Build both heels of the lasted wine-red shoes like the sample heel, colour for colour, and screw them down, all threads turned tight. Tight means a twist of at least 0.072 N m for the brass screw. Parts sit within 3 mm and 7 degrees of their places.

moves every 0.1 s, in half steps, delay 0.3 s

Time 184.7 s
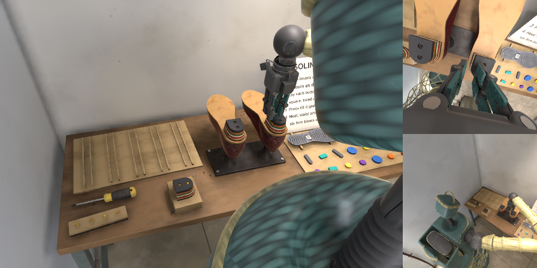C542 R560643436500600500596500528023e678583404

R403504447e413466546
R403506449e407468544
R403508449e403470541
R405510449e399474537
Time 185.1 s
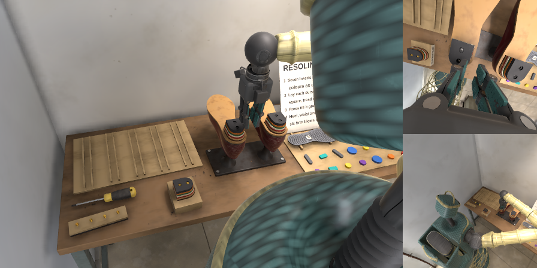C542 R539644425501600500596499529023e661575414

R405514449e395478535
R405518451e394486533
R405524451e390488529
R407530452502500502500e388494524
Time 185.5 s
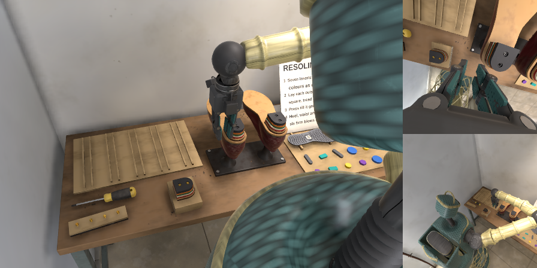C542 R518647414501600500596499529023e639568424

R409534452e386500520
R409536454e389506516
R411542454e387510512
R411546456e387514508
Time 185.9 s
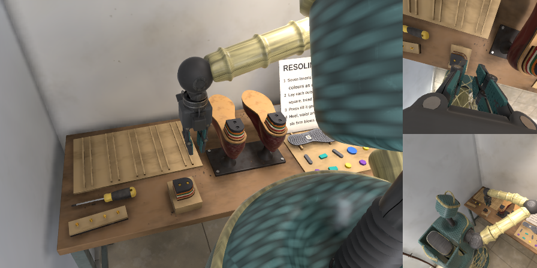C542 R498652403501600500596499529023e614565430

R413548454e389520504
R413548454e390524499
R413550456e390526495
R413550456e392528491
